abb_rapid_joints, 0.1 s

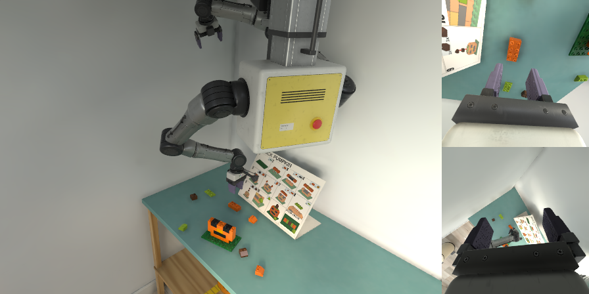R joints 125 -12 -94 55 93 -104 60, 548 118 806, 45 -27 -85, -2 -95 30, 94. L joints 46 24 -106 105 40 -73 -57, 280 56 131, -1 1 -100, -47 88 1, 46. Torso joints 598. Base. Camera -818 513 947, 85 -29 -44, -31 -95 2
T_ROB_R: MoveAbsJ [125.3,-12.4,-94.4,55.4,92.9,-103.8,59.6], vmax, fine, tool0;
T_ROB_R: g_MoveTo 94.0;
T_ROB_L: MoveAbsJ [46.0,24.0,-106.4,104.9,40.0,-73.1,-56.6], vmax, fine, tool0;
T_ROB_L: g_MoveTo 45.6;
Set_torso [597.5];
Set_base [0.0,0.0,0.0];

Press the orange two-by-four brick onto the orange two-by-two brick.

T_ROB_R: MoveAbsJ [125.3,-12.4,-94.4,55.4,92.9,-103.8,59.7], vmax, fine, tool0;
T_ROB_L: MoveAbsJ [42.7,21.3,-107.5,94.4,38.4,-66.0,-60.8], vmax, fine, tool0;
Set_base [-0.1,-0.1,0.0];
